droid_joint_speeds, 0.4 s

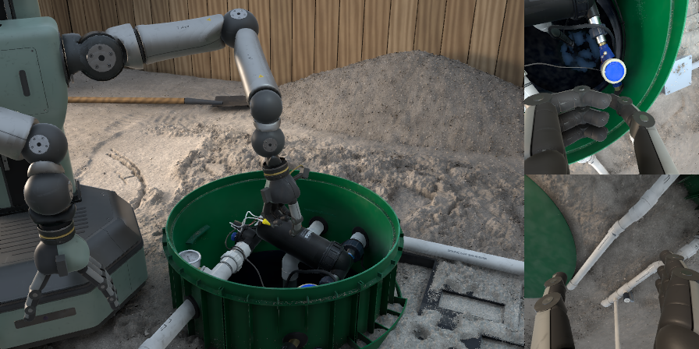R joints 103 -12 -121 66 -65 25 80, 550 84 355, 0 0 -100, 0 100 0, 126, tips 0 -75 145, 23 74 147, 0 74 147, -23 74 147. L joints 7 98 -33 106 -56 -11 -58, 389 593 311, 16 19 -97, 92 31 22, 0, tips 0 0 145, 23 -11 109, 0 -11 109, -23 -11 108. Torso joints 176. Camera 1444 148 1007, -85 30 -43, 34 94 -2

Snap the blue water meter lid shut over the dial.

[0.00, 0.00, 0.00, 0.00, 0.00, 0.00, 0.00, 0.00, 0.000, 0.000, 0.000, 0.000, 0.000, 0.000, 0.000, 0.000, 0.000, 0.000, 0.000, 0.000, 0.00, 0.00, 0.00, 0.00, 0.00, 0.00, 0.00, 0.13, 0.000, 0.161, 0.007, 0.000, -0.142, 0.093, 0.000, -0.141, 0.093, 0.000, -0.140, 0.094, 0.000]
